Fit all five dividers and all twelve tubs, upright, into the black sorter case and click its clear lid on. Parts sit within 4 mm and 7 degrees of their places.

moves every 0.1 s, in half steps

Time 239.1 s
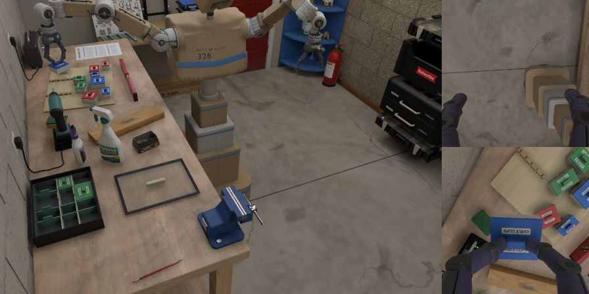C539 R306699656499600501552500585019t500482645i500518646e366645682 L611705662500600500408500462126t500575646i500426647e591638713

R520444463499456497500
R516460474499468497500
R509478488498484499500
R505490498498494499500
hold
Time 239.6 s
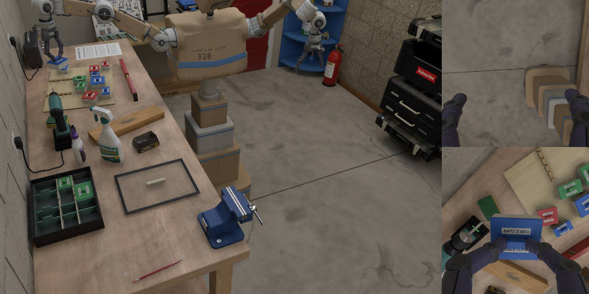C539 R309692651500600500535500594019t500482645i500518646e365647681 L610704662500600500408500462126t500575646i500426647e591638713

hold
hold
hold
hold
R503498503
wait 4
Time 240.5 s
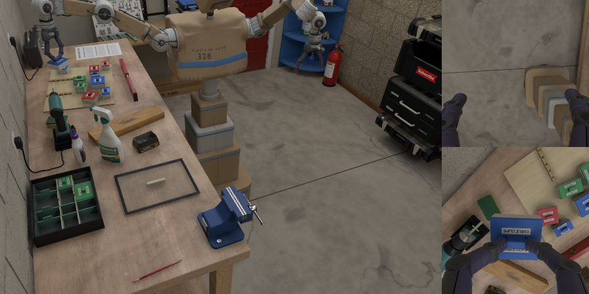C539 R309692651500600500535500594019t500482645i500518646e365647681 L610704662500600500408500462126t500575646i500426647e591638713

B504500500
B508500500
B513500500
B518500500
B522499500
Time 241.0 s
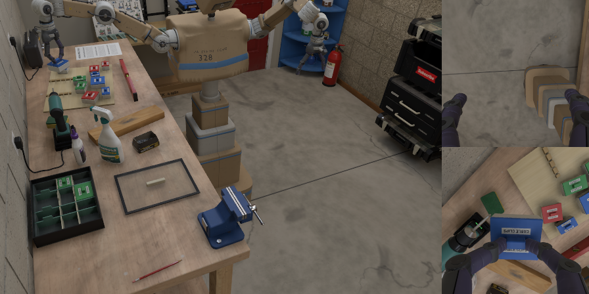C539 R311692645500600500535500594019t500482645i500518646e367647676 L613704656500600500408500462126t500575646i500426647e593638708

B526499500
B530499500
B535500500
B538500500
B542499500
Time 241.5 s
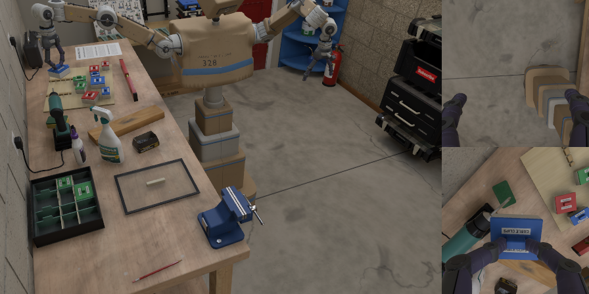C539 R317692629500600500535500594019t500482645i500518646e373647661 L619705640500600500408500462126t500575646i500426647e599638693

B544499500
B546499500
B549499500
B551499500
B552499500
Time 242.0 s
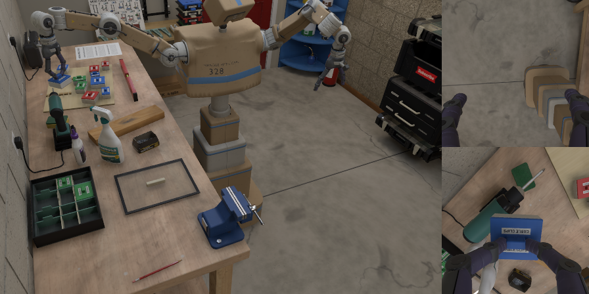C539 R326692606500600500535500594019t500482645i500518646e382647639 L628704617500600500408500462126t500575646i500426647e607638671

B554499500
B555499500
B555499500
B554499500
B554499500
